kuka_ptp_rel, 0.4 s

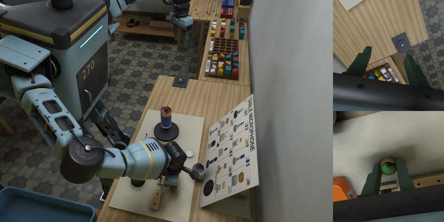R joints 83 38 -104 78 -102 63 -137, 491 -269 30, 0 -2 -100, 4 -100 2, 29. L joints 119 62 -96 116 -79 95 -76, 398 305 365, 2 0 -100, -77 63 -1, 62. Torso joints 502. Base. Camera 582 -687 889, -18 68 -71, 97 24 -2

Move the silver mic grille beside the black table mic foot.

R: PTP_REL {A1 0.09, A2 0.09, A3 0.01, A4 0.28, A5 -0.06, A6 0.07, A7 0.17}
R: GRIP(42.6)
L: PTP_REL {A1 0.00, A2 0.06, A3 0.00, A4 0.06, A5 0.00, A6 0.00, A7 0.00}
